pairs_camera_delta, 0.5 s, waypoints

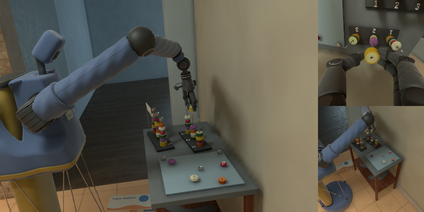R 200 3 1568, 24 92 32, -24 -26 93, 33, tips 0 -28 177, 15 27 178, -15 28 178. Base. Camera 736, -9 -95 -31

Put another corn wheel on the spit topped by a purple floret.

position x=-2 y=+6 z=+8 rotation rx=+0.6 ry=+0.4 rz=+0.4 grip=-15 thumb thumb_x=+0 thumb_y=+8 thumb_z=-2 index index_x=+0 index_y=-6 index_z=-2 middle middle_x=+0 middle_y=-6 middle_z=-2 | base forward=+0 left=+0 turn_left=+0.0
